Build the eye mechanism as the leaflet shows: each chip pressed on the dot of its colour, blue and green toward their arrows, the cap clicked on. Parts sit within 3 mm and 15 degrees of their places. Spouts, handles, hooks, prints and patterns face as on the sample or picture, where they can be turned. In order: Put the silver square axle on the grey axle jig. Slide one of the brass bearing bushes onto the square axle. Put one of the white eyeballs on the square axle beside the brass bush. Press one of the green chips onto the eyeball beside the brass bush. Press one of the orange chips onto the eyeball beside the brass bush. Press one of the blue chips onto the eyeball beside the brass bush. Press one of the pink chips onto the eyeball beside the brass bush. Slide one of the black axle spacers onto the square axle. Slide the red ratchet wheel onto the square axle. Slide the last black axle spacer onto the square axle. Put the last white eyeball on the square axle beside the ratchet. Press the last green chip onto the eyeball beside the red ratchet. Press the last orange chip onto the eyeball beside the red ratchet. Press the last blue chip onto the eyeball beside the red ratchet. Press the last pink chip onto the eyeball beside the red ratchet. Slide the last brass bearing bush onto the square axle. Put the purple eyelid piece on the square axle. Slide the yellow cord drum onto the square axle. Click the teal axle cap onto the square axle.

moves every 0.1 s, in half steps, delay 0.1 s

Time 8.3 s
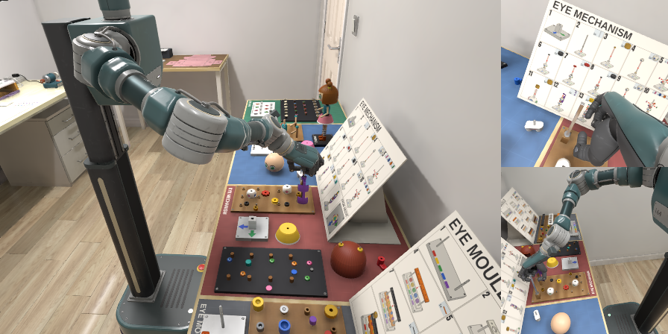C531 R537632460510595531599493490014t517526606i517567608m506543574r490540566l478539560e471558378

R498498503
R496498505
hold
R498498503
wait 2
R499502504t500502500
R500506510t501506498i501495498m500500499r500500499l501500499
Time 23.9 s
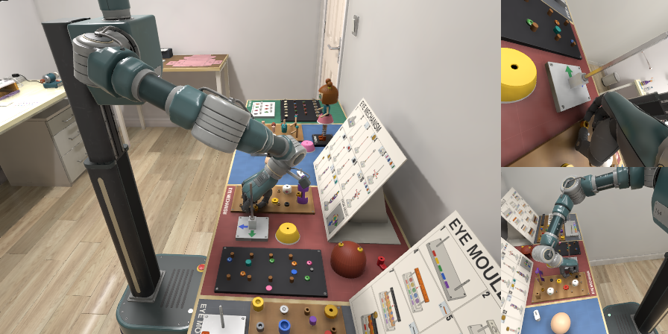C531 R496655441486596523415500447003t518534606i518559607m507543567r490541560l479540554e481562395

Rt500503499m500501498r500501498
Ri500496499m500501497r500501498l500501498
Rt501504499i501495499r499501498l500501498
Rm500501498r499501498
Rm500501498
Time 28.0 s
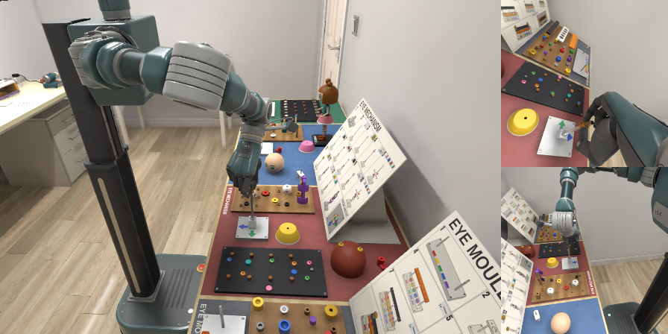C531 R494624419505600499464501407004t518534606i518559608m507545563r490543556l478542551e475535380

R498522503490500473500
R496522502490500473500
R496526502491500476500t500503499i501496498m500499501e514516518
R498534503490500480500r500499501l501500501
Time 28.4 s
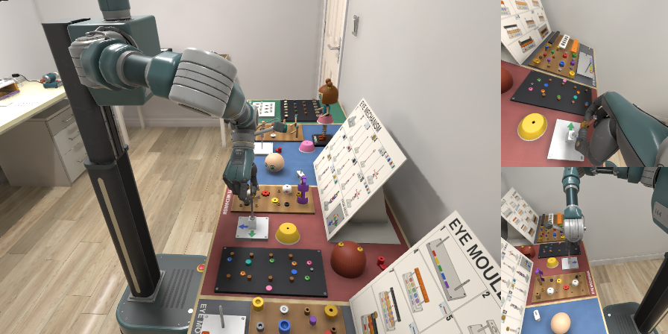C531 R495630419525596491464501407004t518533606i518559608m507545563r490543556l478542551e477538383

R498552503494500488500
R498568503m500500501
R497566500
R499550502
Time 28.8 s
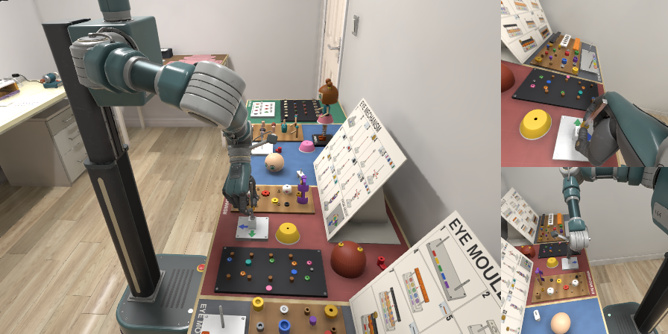C531 R495642419529595490464501407004t518533607i519559608m507545564r490542557l478541552e480546387

R499526502t500504498
Ri501495497m500500499
hold
R499500502
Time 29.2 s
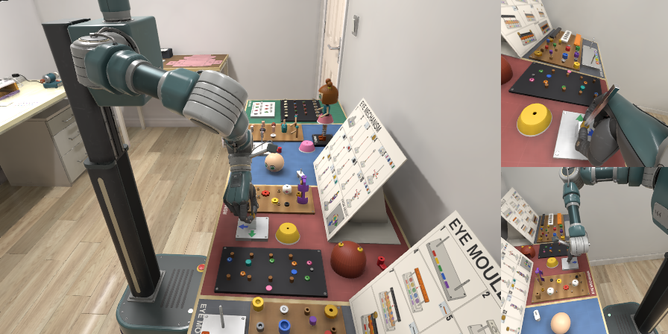C531 R495645419529595490464501407003t518533606i519559607m507545563r490542557l478541552e480549388

hold
hold
R496500502t500502499i500497499
Rt500501500i500499500
Rt500499500i500501500
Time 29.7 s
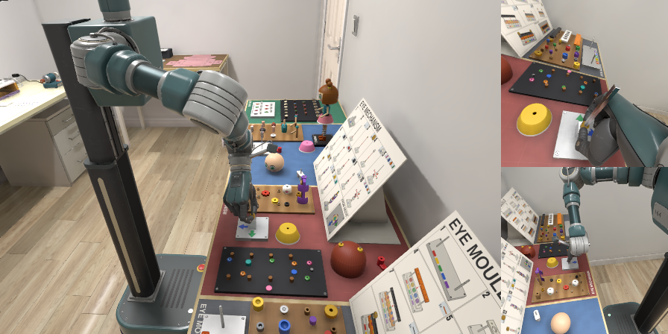C531 R495645419529595490464501407004t518533606i518559608m507545563r490542557l478541552e480549388

Rt500498500i500502500
Rt500497501i500502500
Rt500497501i500503500
Rt500497500i500504500m500500502r500499501l500499501
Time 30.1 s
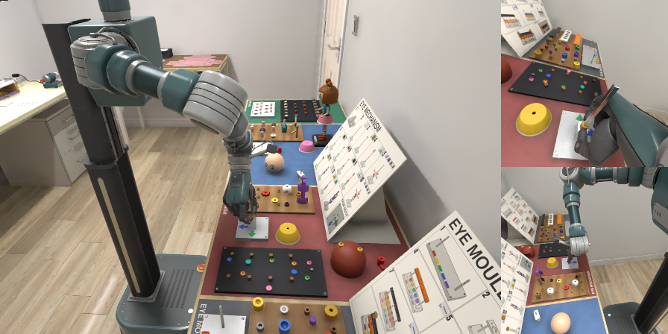C531 R495646419528595490464501407008t518530607i518562608m507545563r490542557l478541552e480549388

Ri499504500m500499506r500499502l500498503
R498498503t500500499i499502500m500498507r500498506l501497503
R487496508t499495500i499506500m500499507l501499505
R472494514498500499500t499493501i499507500m500500505r500499504
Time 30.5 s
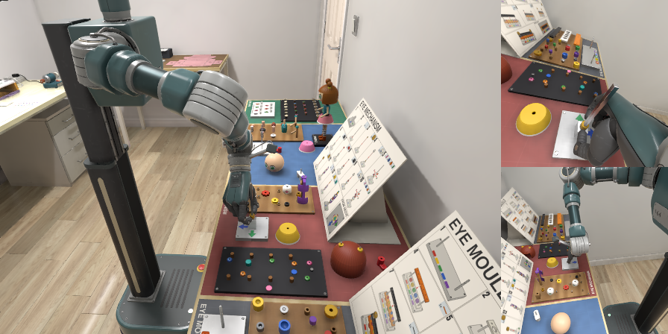C531 R494645419529595490464501407012t518528606i517566608m507543571r490540562l479539556e480549388

R468494529496490495500i499506500r500500503
R475494544493480492500t499497500l500500502
R488494566490470493500t500499499r500500502
R498496586492466497500
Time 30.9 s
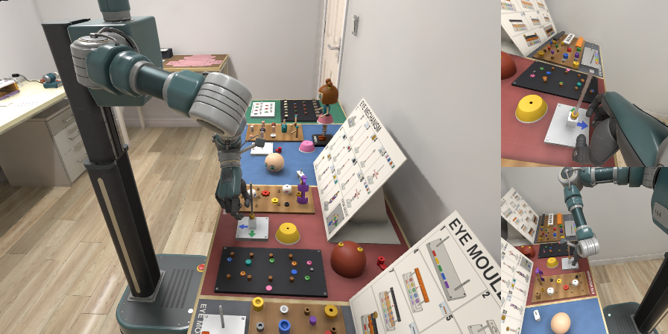C531 R489644427534594490476498403021t517521607i517572608m507543574r490540565l479539559e484552395

R508498599496464502500l500500501
R516500602498466509500
R518504596502466514500
R518506586504468518500e507512540
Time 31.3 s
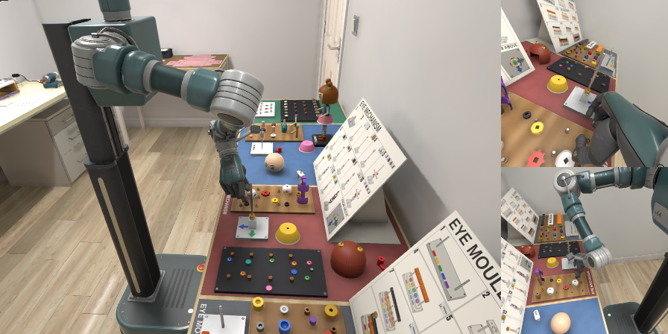C531 R492645450529596498504497400021t517521606i517572608m507543574r490540566l479539560e490554412

R514506558505476516500m500500501e499514514
R507508530505482514500
R502506511504490508500
R500502503503496502500
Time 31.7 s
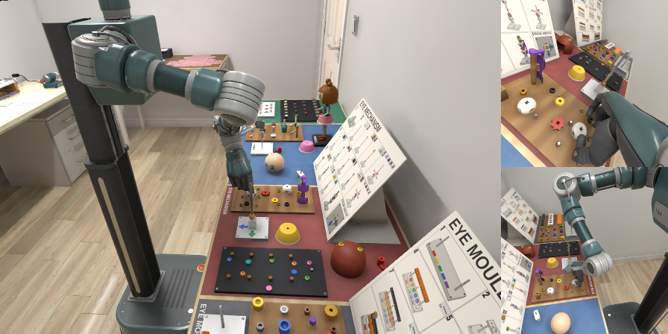C531 R494646457521598503515500401021t517521606i517572608m507543574r490540566l479539560e490556414

hold
R499500502500500500500
hold
R497504500
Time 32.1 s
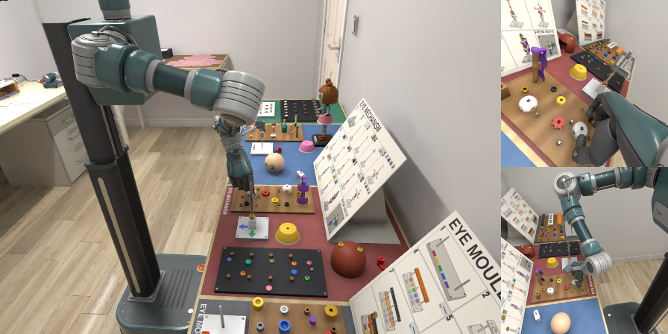C531 R494646457521598504516501401021t517521606i517572608m507543574r490540566l479539560e490555414

R496510499
R496518499
R499522502500498500500e492526494
R499524502e489532492
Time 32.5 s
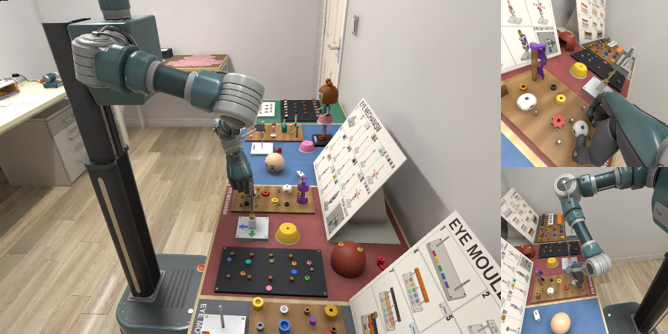C531 R493650456520598504516501401021t517521606i517572608m507543574r490540566l479539560e489558414

R497522500e489530492
R499516502e492520497
R499512502
R499506502
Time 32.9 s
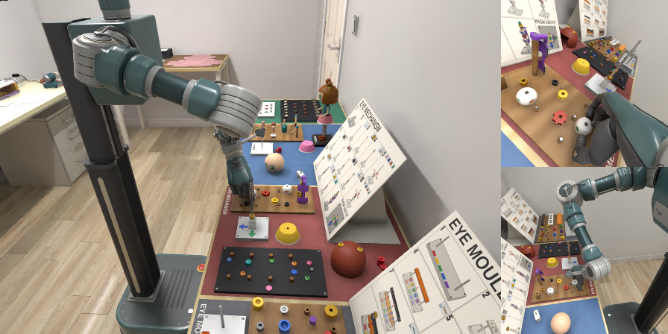C531 R493653456520598504517501401021t517521606i517572608m507543574r490540566l479539560e487563413

hold
hold
Rt500502500i500498500
Rt500505500i500495500
hold
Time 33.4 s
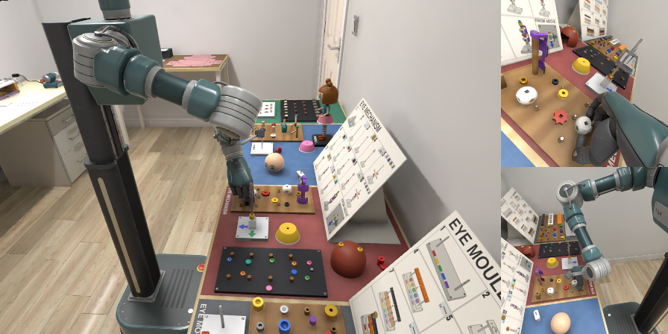C531 R493654456520598504517501401020t517522606i517571608m507543574r490540566l479539560e487563413

Ri500495500
Rt500499500i500498499
Rt500502499i501497498m500500498r500500498l500500498
Rt500505498i501495497m500500497r500500497l501500497
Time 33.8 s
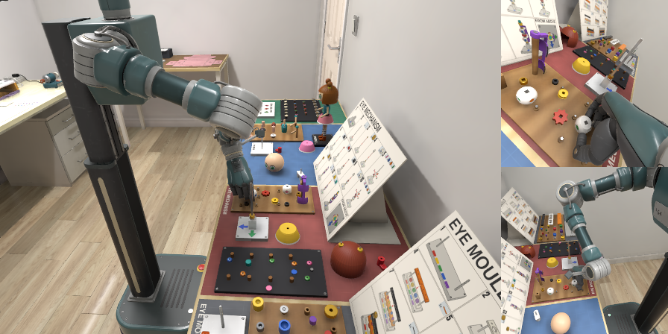C531 R493654456520598504517501401017t517524607i517568608m507543574r490540566l479539559e487563413

Rm500500497
Rt501506498i501494498m500500497r500500497l501501497
Rm500500497r500500497
Rm500500497r500500497l500500498
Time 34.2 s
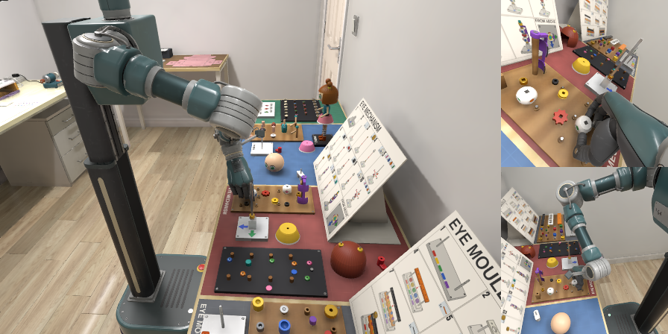C531 R493654456520598504517501401015t517525606i517567607m507543570r490540562l479540555e487563413

R499498502m500500497r500500497l500500498
R499482502498506503500
R500460500498514506500m500500497r500501497l500501498
R505436496496522509500
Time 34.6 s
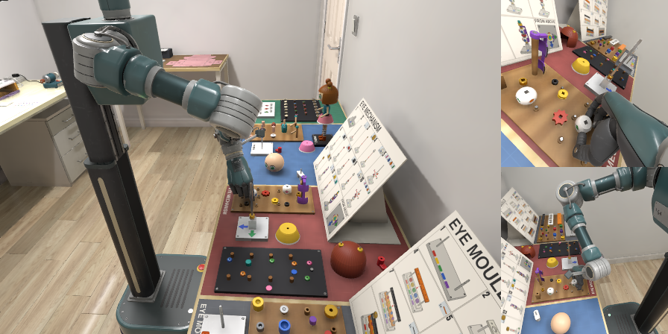C531 R493651456519598503514500401015t517525606i517568607m507543567r491540559l479540553e488561412

R507422490493530512500m500500497l500501498e510452490
R508418486490536513500m500501498r499501499e516432499
R510418480490538513500e516416505
R510418477489538512500e512414507
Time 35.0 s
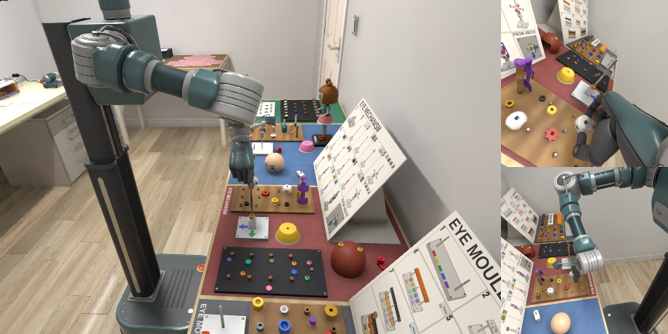C531 R495636453511599495492496400015t518525606i517568607m507544564r490541557l478541551e490548411

R510420473489538512500m500501499r500502499l500501499e509412504
R512422471489538512500
R513426470487538510500e496436492
R511430468486538509500e496434502
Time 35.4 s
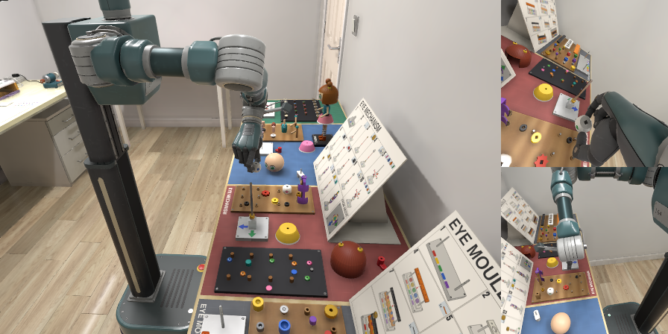C531 R497617446499599485463485408016t518525606i517568607m507545563r490543556l478542550e491533410

R510430470485536506500e493434500
R507434470486538505500e492454494
R507440468486538505500e491456496
R507446468486538505500e491458498
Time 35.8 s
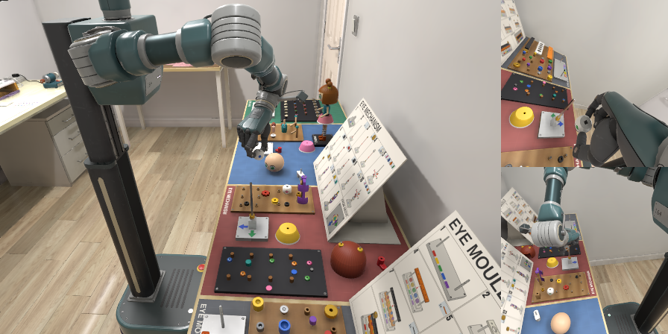C531 R499605439490597478443476422016t518525606i517568607m507545563r490543556l478542550e489521409

R506450472485538504500
R503456472484538501500
R500462473486538499500
R499470474486536499500
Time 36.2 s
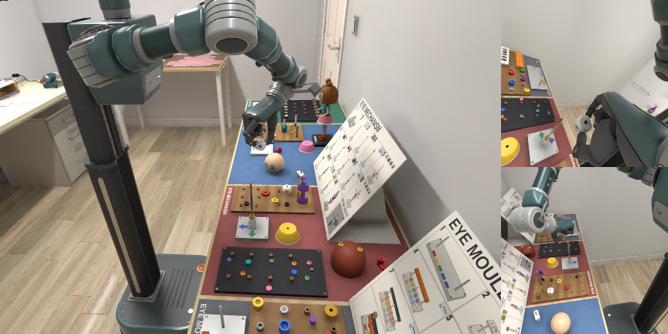C531 R500594432481594471422467446016t518525606i517568607m507545563r490543556l478542550e487516407

R498478479486536499500
R496484482485538496500
R493490482486538495500
R493496482486538495500
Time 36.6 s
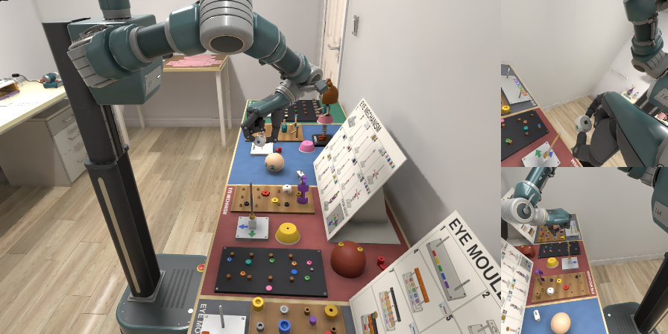C531 R500591428475591468412465469016t518525606i517568607m507545563r490543556l478542550e485515403

R492502484488538493500
R491508488487538490500
R491512488487536490500
R490514490490536490500
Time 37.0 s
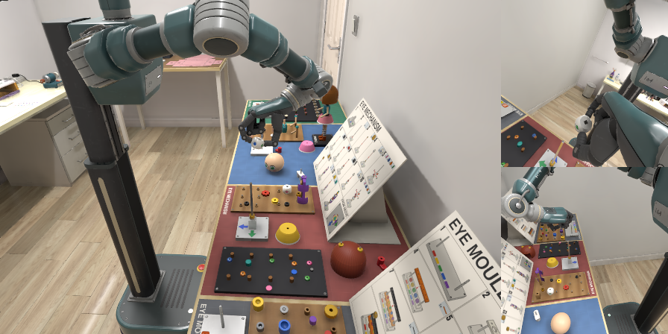C531 R498592424471590467405469501016t518525606i517568607m507545563r490543556l478542550e484516398

R490518490491538488500
R490522490492538487500
R490524493492538487500
R492524494495538486500e480520457
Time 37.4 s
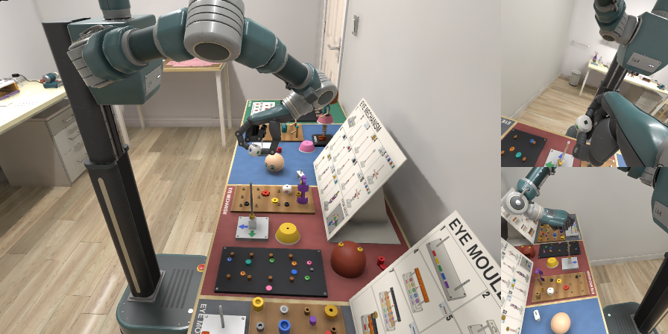C531 R497597421470590470407478529016t518525606i517568607m507545563r490543556l478542550e480517392

R492526494496536485500e474530448
R492528494498536483500e469538442
R491530496498536483500e465534444
R492530497500536483500e464532448
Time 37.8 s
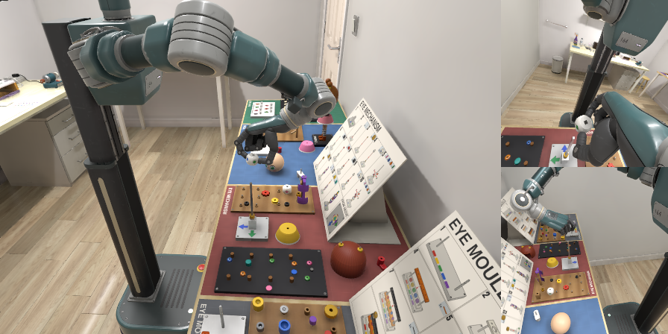C531 R496602420472593475414488550016t518525606i517568607m507545563r490543556l478542550e474523380

R494532495500536483500e458534446
R495530496503536482500e458522453
R494532498503534482500e460514460
R494528501505530484500
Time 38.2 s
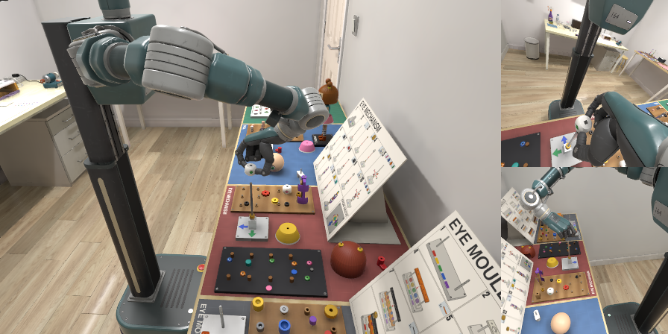C531 R495610419479596483431498573016t518525606i517568607m507545563r490543556l478542550e466528371

R496520502505524486500
R497512500503514492500
R499504502
hold
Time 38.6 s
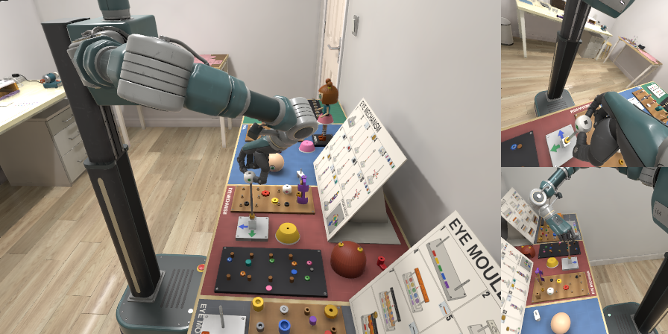C531 R495613419483598488440500580016t518525606i517568607m507545563r490543556l478542550e461529367

hold
hold
R498502503498498499500
R499504504498496499500
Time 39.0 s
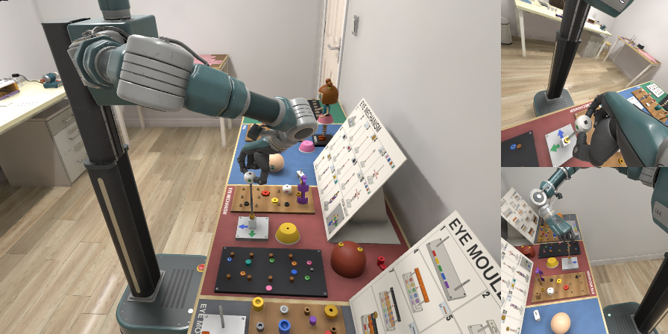C531 R495613419483598487440500580016t518525606i517568607m507545563r490543556l478542550e462529367

R499506504
R499506502
R499508502
R499508502
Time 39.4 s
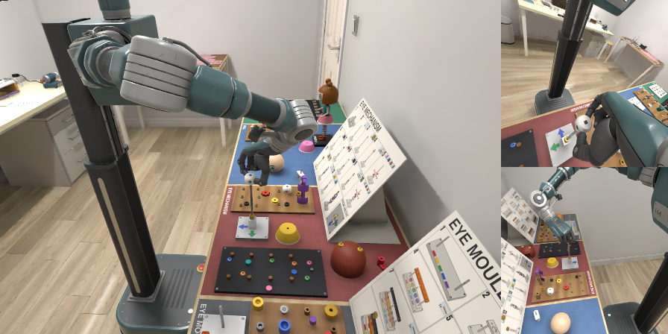C531 R495615419484598487439500579016t518525606i517568607m507545563r490543556l478542550e463530368

hold
hold
hold
R496524502496500505500t500506497i501494499
R498548503491500508500e524534518
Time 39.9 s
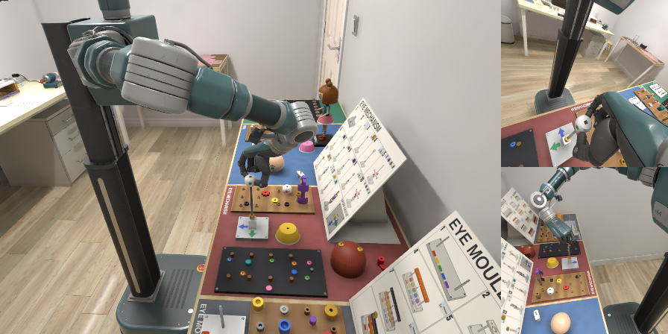C531 R495616419484598487439500579016t518526606i517568607m507545563r490543556l478542550e464531369

R499566502490500510500e529550522
R500570503493500510500e528550526
R497572500495500506500e524544525
R498570503e519542522
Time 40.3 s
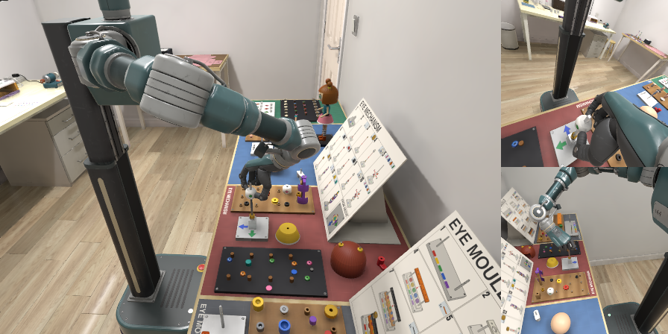C531 R495631419476595481439500579016t518526606i517568608m507545563r490543556l478542550e469541374

R496558502
R496544502
R499520502
hold
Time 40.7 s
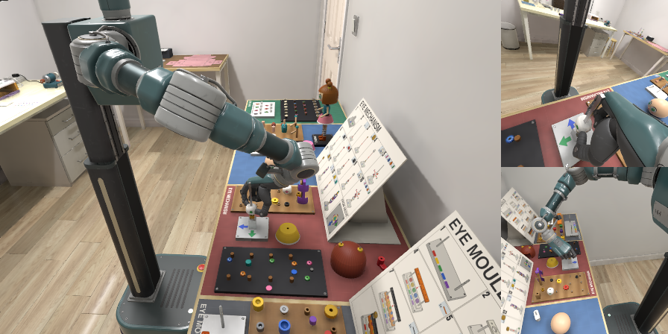C531 R495641419476595481439500579016t517526606i517568608m507545563r490543556l478542550e471546376

R498500503
hold
hold
hold
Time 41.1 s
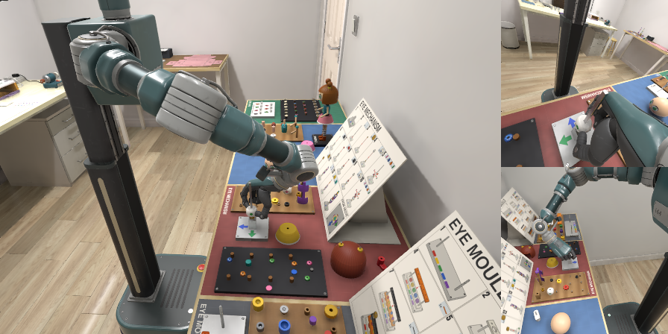C531 R495641419476595481439501579016t517526606i517568608m507545563r490543556l478542550e471546376

R499498502t500502499i500496499
R500498503t499500500i500499500
Rt500499500i500501500
Rt500498500i500502500
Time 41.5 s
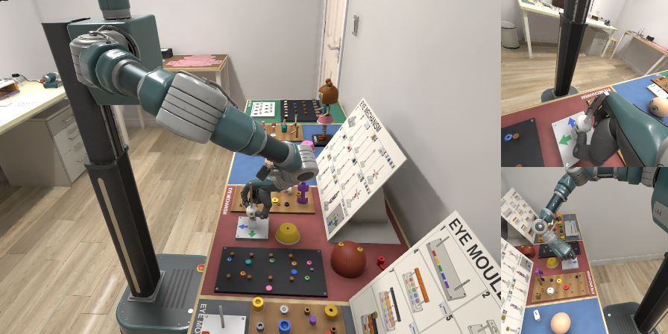C531 R495641419476595481439501579017t517525606i517570609m507545563r490543556l478542550e471546376

Rt500497500i500502500
Rt500497500i500503499
Rm500500501r500500501l500500501
Rm500499505r500498504l500498504
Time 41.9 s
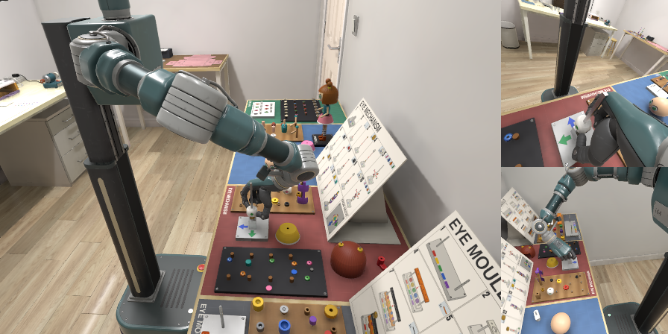C531 R495641419476595481439501579022t517522606i517573608m507545563r490543556l478542551e471546376

R507496510t499499500m500498507r500499503l501497504
R520494520500498500500m500498508r500498506l500499503
R534494518506492502500m500500506r500500504l500500502
R545496506515482504500r500500504l500500502
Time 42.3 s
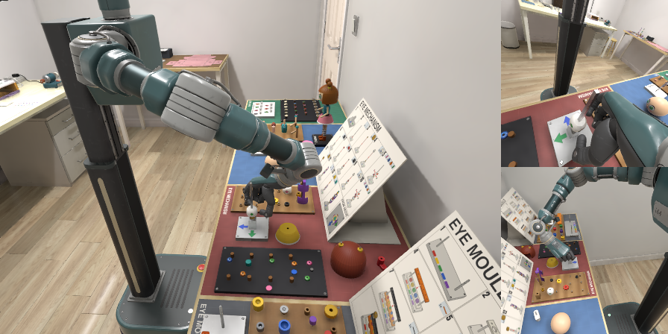C531 R499640422476595482437499578022t516521606i517573608m507543572r490541562l478540555e474547380

R552500484520474503500m500501502r500500502
R556504462523470500500i499499500r500500502l501500502
R544508438521470496500
R523514422520470493500r500500502l500500502
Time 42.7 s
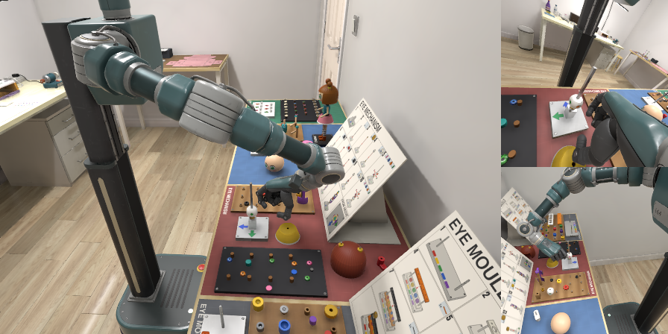C531 R511641415478597492423488562022t516521606i517572608m507544574r490541565l479540557e478553387

R500520410518468489500r500499501
R482522407515468486500r500499501
R473524410510468483500l501500501
R469526422506468479500
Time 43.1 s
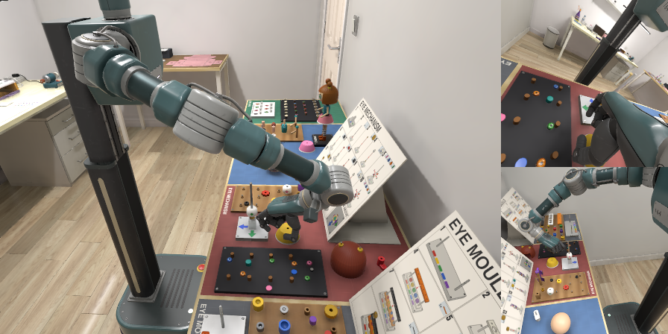C531 R508647394490600500408491539022t516521606i517572608m507544574r490540566l479540559e473555381

R476522445503474480500
R486516469500480483500
R493508490500488490500
hold
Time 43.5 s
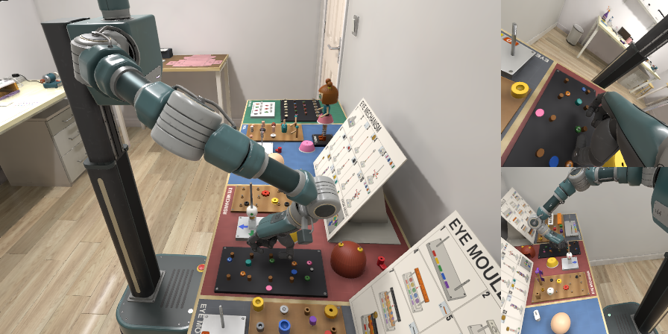C531 R506650387500600501404500528022t516521606i517572608m507544574r490540566l479540559e468553374

hold
R500506503t501504501i501496500
R499514502i501495500
R498520503t501504500i501495500
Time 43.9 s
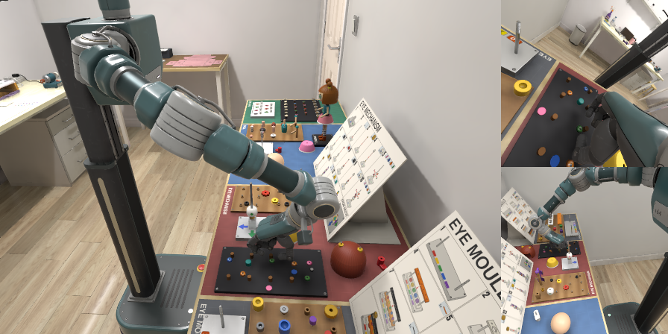C531 R507652388500600501404500527017t517524607i517568608m507544574r490540566l479540559e468554375

R499518502498502499500t500503500i500495500
R499514502
R499508502t500502500i500498500
R498504503t500503500
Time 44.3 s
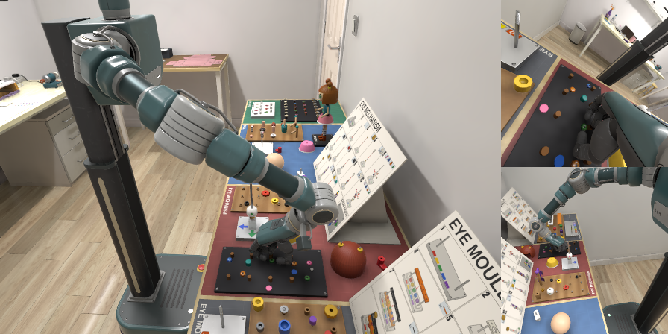C531 R507655388501600500404501528012t517528607i518564608m507544574r490540566l479540559e469556376

Rt500499500i500499500
Rt500501499i500497499m500500499r500500499l500500499
Rt501503498i501495498m500500497r500500497l500500497
Ri501495498
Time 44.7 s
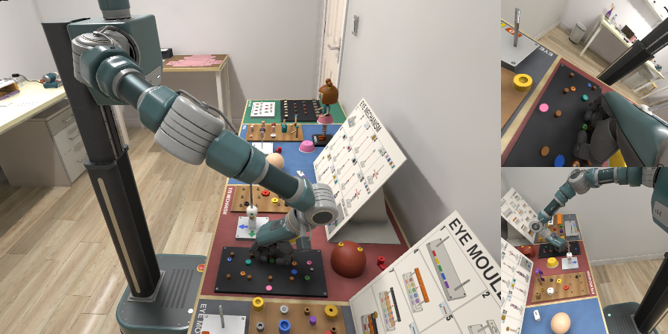C531 R507655388501600500404501528009t517529606i518562607m507544572r490540565l479540558e469556376

Rt500501500i500497500m500500497r500500497l500500498
Rt500500501i500500502m499500503r500500502l500499503
Rt500503501i500497502
Rt500504501i500496501
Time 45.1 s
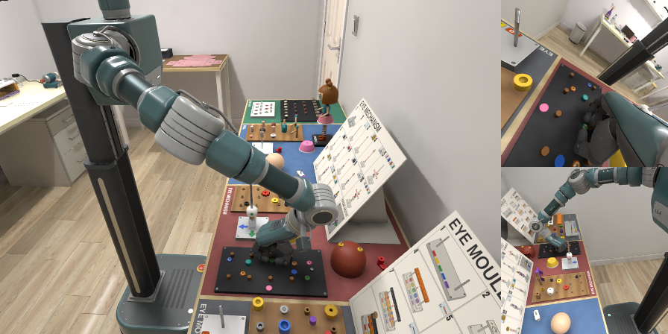C531 R507655388501600500404501528004t518532606i518558608m506544573r490540565l479539559e469556376

Rt500504500i500495500m500500501
Rt500500499i500499500
Rt500502498i500497498m500500499r500500499l500501499
Ri501497498m500500497r500500497l501500497
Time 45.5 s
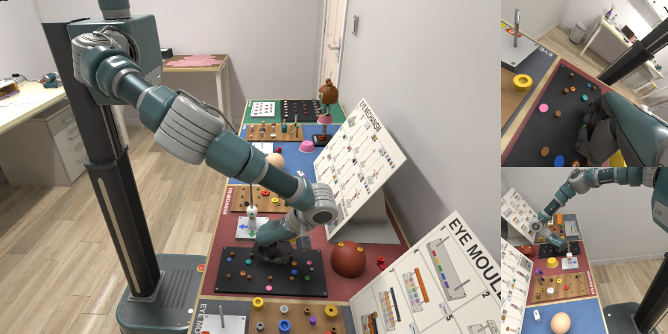C531 R507655388501600500404501528003t517532606i518557608m506544574r490540566l479539559e469556376

Rt501503499m500500497l501500497
Rm500500497r500500497l501500497
R497498500m500500497r500500497
Rt500503498i500496498m500500497l500501498
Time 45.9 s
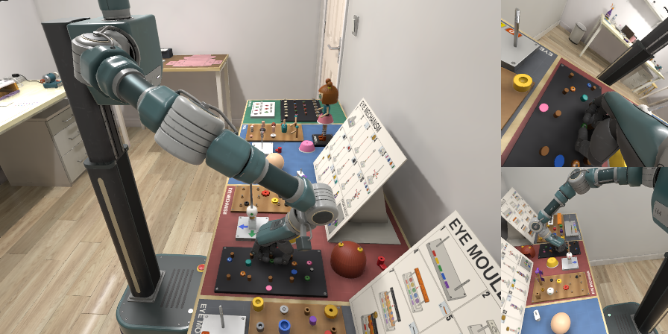C531 R507655388501600500404501528002t518533607i519557608m506544569r490540561l479539555e469556376

hold
Rm500500498r500501499l500501499
R498494503504498498500
R496488502508494493500e496486489
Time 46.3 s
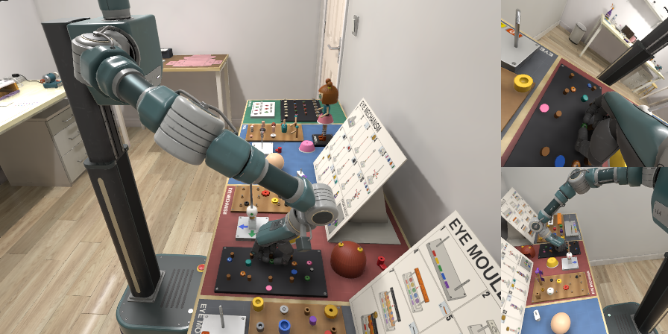C531 R507655388502600502404501527002t518533607i518557608m506544567r491541560l479540554e469556376

R494482501514490488500r499501499
R493480502522486484500
R491480506528484483500
R491482508529482482500
